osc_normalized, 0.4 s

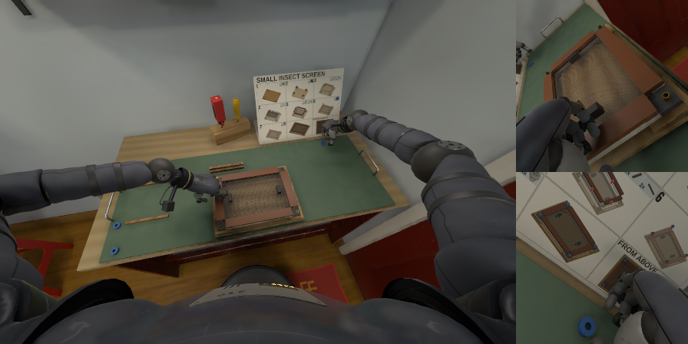R 732 -328 858, 0 0 -100, 98 18 0, 21, tips 16 21 106, 17 72 107, 6 43 74, -10 40 66, -21 40 59. L 406 167 866, -1 1 -100, -19 98 1, 21, tips 16 -21 107, 17 -72 108, 6 -43 74, -10 -41 64, -22 -40 58. Base. Head 0 55. Camera 122 0 1456, 57 0 -82, 0 -100 0

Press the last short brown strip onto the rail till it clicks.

[0.000, 0.000, 0.000, 0.000, 0.000, 0.000, 0.55, 0.000, 0.000, 0.000, 0.000, 0.000, 0.000, 0.000, 0.000, 0.000, 0.000, 0.000, 0.000, 0.000, 0.000, 0.000, -0.021, 0.014, -0.096, -0.007, -0.006, 0.001, 0.55, 0.000, 0.000, 0.000, 0.000, 0.000, 0.000, 0.000, 0.000, 0.000, 0.000, 0.000, 0.007, 0.000, 0.000, 0.000, 0.000, 0.000, 0.000, 0.000, 0.000]
